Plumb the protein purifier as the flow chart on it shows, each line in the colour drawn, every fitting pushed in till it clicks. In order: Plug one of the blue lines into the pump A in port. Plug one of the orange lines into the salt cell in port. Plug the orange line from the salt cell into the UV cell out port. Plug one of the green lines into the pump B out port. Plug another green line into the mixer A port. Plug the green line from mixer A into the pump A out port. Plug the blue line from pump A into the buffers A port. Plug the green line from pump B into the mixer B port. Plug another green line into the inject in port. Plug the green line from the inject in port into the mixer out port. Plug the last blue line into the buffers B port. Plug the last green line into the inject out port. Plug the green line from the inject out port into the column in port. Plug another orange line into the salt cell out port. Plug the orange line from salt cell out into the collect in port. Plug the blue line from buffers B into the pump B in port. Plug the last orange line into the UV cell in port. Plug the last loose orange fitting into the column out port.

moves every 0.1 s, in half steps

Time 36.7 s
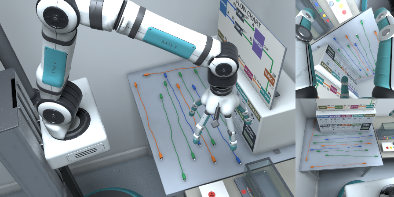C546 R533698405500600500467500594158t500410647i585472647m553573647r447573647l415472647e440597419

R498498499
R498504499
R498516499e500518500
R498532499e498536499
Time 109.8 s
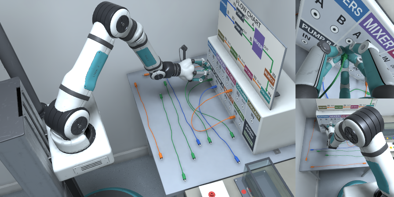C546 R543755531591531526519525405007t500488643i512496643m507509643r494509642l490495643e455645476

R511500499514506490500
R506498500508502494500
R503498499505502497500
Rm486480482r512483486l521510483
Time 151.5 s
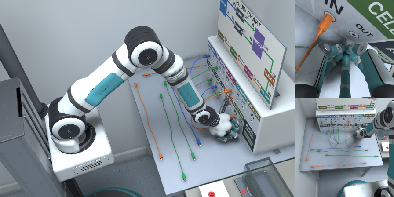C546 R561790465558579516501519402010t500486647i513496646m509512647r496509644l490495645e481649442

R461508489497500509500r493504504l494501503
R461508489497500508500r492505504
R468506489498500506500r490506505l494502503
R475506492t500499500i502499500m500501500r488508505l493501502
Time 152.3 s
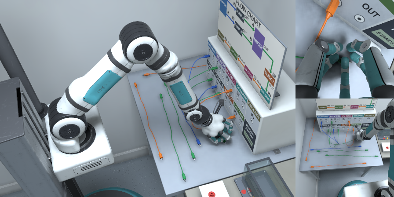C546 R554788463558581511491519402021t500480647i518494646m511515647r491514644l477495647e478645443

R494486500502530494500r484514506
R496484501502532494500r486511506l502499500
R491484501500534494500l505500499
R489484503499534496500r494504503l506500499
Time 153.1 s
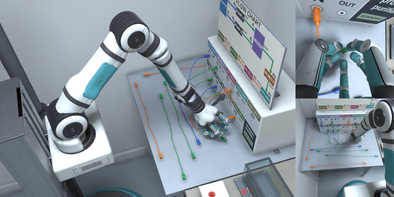C546 R549782465559579481447519418028t500480647i519494646m512516647r483521649l481494647e471642454

R486494504499522502500r507494497
R494496500499508502500
hold
hold
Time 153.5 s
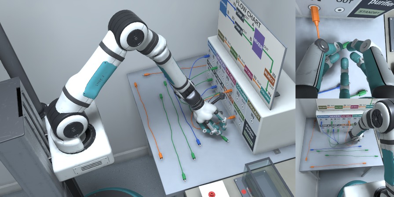C546 R547782465556579477442519421024t500480647i519494646m512516647r488516647l481494647e470642456

hold
R499498497502502501500
R491496501503516503500
R484492505504528508500
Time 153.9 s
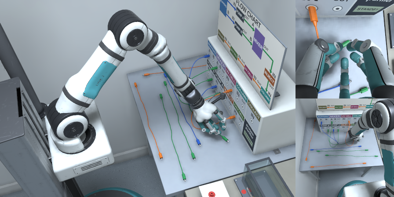C546 R547781465554580475437519424024t500480647i519494646m512516647r488516647l481494647e469642456

R481490506505534510500
R485490506507534511500
R492494506510534514500
R497498503512534515500
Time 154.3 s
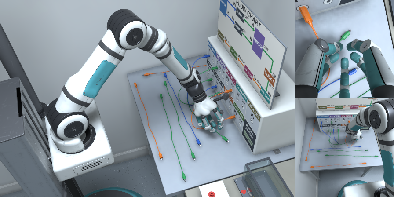C546 R543780467537587467417516447024t500480647i519494646m512516647r488516647l481494647e469642457

R504500501515532513500
R510502501515532511500
R513504500517530512500
R513504500519528513500
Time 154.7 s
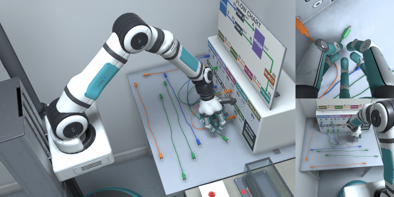C546 R545781468521593471406512469024t500480647i519494646m512516647r488516647l481494647e472645456

R511502499519526513500
R509502499516524509500
R507502498512516508500
R505500497509510505500
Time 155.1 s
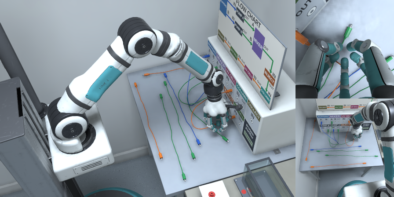C546 R547782468511597479401507485024t500480647i519494646m512516647r488516647l481494647e476647453

R501498498
hold
R499498497500500500500
hold
hold
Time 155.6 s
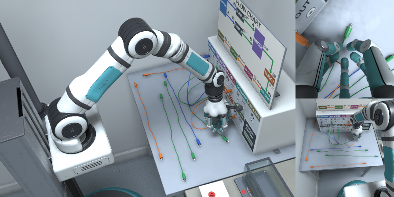C546 R547782468510597479401507486024t500480647i519494646m512516647r488516647l481494647e476648452

R503502492505494497500
R505506485509488492500
R509510478512484489500
R511512474515478486500
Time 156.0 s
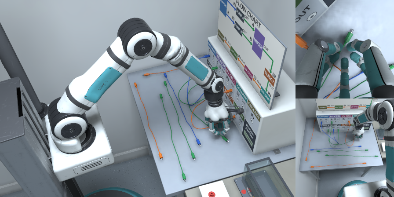C546 R549784466517598488404514477024t500480647i519494646m512516647r488516647l481494647e476646449

R510510476513480485500
R508508482508486488500
R509516486
R508524490
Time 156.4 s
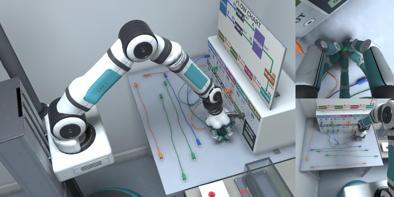C546 R552788462525597495407522470024t500480647i519494646m512516647r488516647l481494647e477645446

R506522496
R503516499
R503510499
R501508498
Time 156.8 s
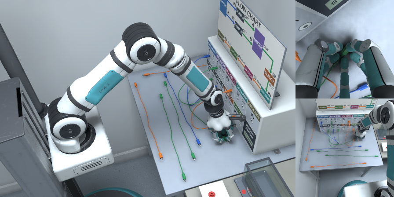C546 R553791462525597494407522470024t500480647i518494645m512516647r488516647l481494647e479648446

R502508494
R503508491i502500502
R503508491502500501500
R501508490500500500500t500502500m499498500r501499500l502500500
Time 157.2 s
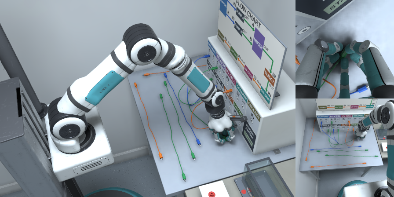C546 R554791461525597495407523470024t500480647i514495644m512516647r488516647l481494647e480649445

R498508493491502495500t500501500i505499503m499499500l501500500
R494508498484504491500t500504498i499501500m496495497r504495497l506502497
R493502502480504485500t500505497i493503497m495493496r505494497l508503496
R494500504477506482500r504495497
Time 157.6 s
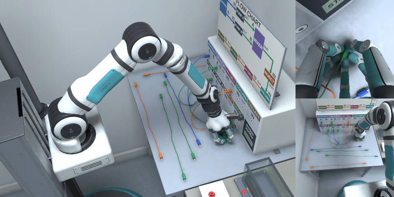C546 R553792460533593482409527469013t500485645i517494646m508511644r491512645l485495645e479650449

R494496504477506482500t500503499
R495492503478504484500t500503499i493503496m497497498r503495497l506502497
R496490499485502489500t500503499i493502496m497496497r503495497l507503497
R498490499494502494500t500504498i493502496m496495497r503494497
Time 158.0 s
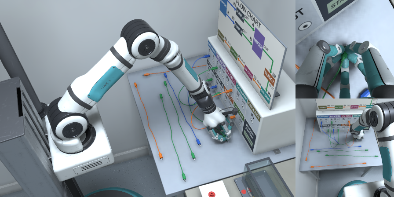C546 R553790461541586469411532468010t500486644i514496644m507510644r493511644l487495645e477651455

R499488497497502497500l506503497
R497484497495502496500
R494476498492502493500l506503496
R492466497488502492500
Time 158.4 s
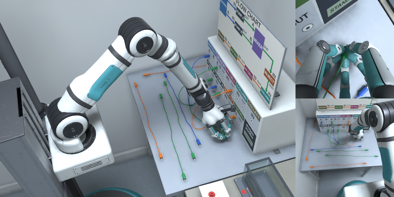C546 R553786461544582464412534468010t500486644i513496644m507509644r493511644l487495644e476650457

R492470497490502492500
hold
hold
hold
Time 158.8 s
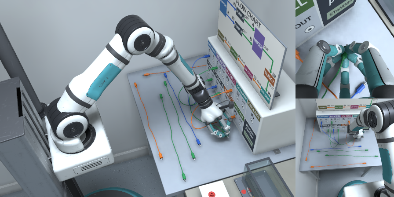C546 R552784461546580461412535467010t500486644i513496644m507509644r493511644l487495644e474648458

hold
R499498497
hold
R496496499t500508496i487504493m492490493r507489493l513505493
R491490501498498499500t500515491i479507485m487483485r512482485l521508485
R479484506494494498500i479507485m487483485r513482485l522508485
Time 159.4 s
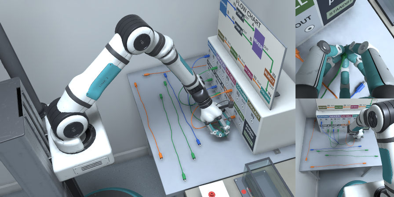C546 R551783461546579461412534466008t500487644i512496644m507509644r494510644l488495644e473648458

R463480511492492497500t500515490i478507484m487482484r513482484l522508484
R441480512488490498500t500516490i478507483m486482483r512481484l523508483
R424484513485486499500t500516489i477507482m485481482r513480483l523508482
R414488511485482499500t500517488i476508481m484481481l524508481
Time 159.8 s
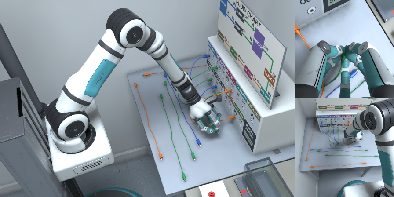C546 R539779464551575458416532456007t500488644i512496644m507508643r494510643l488496644e467643461

R410490510485480499500
R410490510485478499500
R412490511484476499500
R422488514486474497500
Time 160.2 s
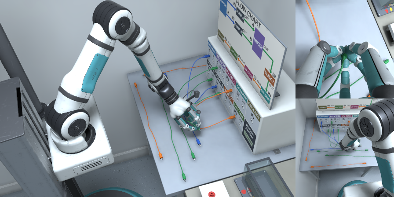C546 R520777467559570459425527439007t500488644i512496644m507508643r494510643l489496643e457638466

R439484524489472496500
R467476537492470493500
R498466552496468488500
R519462563498466487500
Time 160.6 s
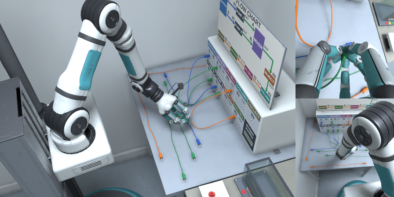C546 R513772476571564470443526422007t500488644i512496644m507508643r494510643l489496643e449635470

R527458570499466485500
R525458576499466483500
R520458578499466483500
R520462578499468483500
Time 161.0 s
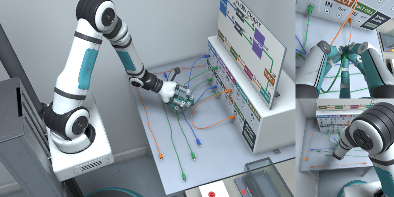C546 R519763493583554489469530410007t500488644i512496644m507508643r494510643l489496643e445634470

R528466575501470484500
R542472571501472484500
R556478567500474481500
R563484563500476481500
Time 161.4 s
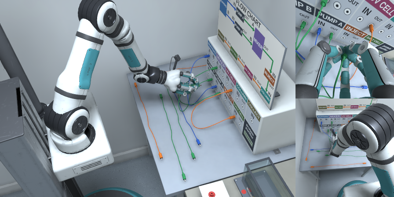C546 R528756510590543507492533406007t500488644i512496644m507508643r494510643l489496643e447636472

R566488556500478481500
R561492544500480481500
R554498528497482482500
R543500516498486487500
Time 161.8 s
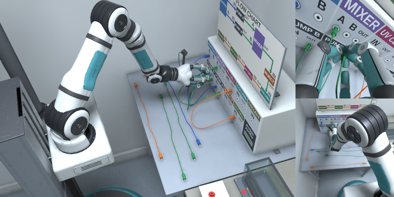C546 R542755521593530521511531406007t500488644i512496644m507508643r494510643l489496643e455643475

R527500507499490491500r512479483l524508482
R515500501499494496500
R505500497
hold
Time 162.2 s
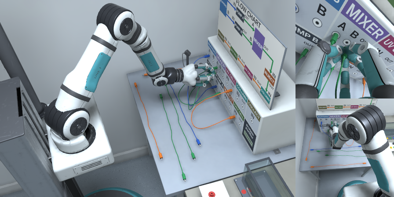C546 R546755523593527525517530406007t500488644i512496644m507508643r494510643l489496643e458646475

hold
R508496501497500508500
R516494503495498515500
R516494501498500512500
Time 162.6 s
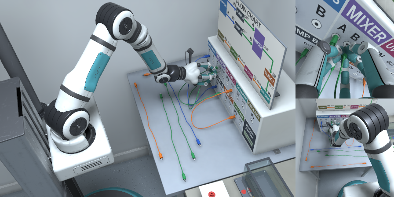C546 R548755523591533525515529405007t500488644i512496644m507508643r494510643l489496643e458644473

R513498500
R510498501
R508498501
hold
